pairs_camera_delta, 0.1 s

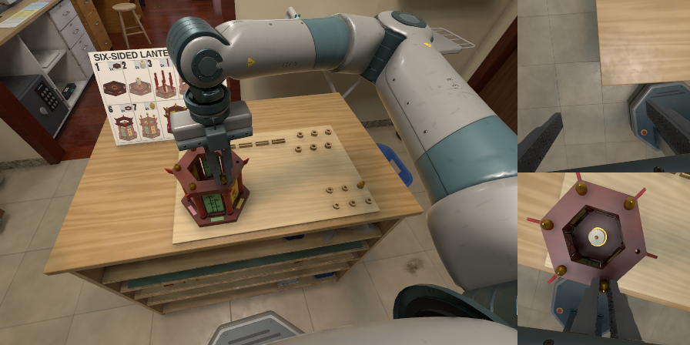R -79 8 499, 0 64 77, 95 -24 20, 14. L -516 99 369, 0 64 77, 97 -19 16, 128. Base. Head -14 50. Camera 578, 0 -64 -77

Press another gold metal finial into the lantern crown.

R: position x=+2 y=+0 z=+0 grip=-14 | L: position x=+0 y=+0 z=+0 rotation rx=+0.0 ry=-0.1 rz=+0.1 | base forward=+0 left=+0 turn_left=+0.0
